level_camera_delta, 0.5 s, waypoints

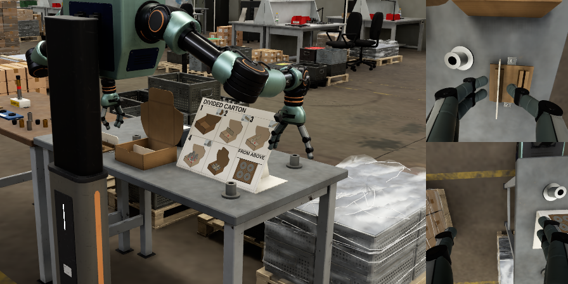R 257 519 1729, 0 100 0, -72 0 70, 126, tips 0 -75 146, 12 74 147, -12 74 147. L -433 617 2397, 5 100 4, -70 7 -71, 30, tips 0 24 145, 12 -22 147, -12 -23 146. Base. Camera 1548, 0 28 96, 100 -1 0

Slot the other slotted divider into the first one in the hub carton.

R500500500 L479506521501500499500t500500500i500500499m500500500 B500500500
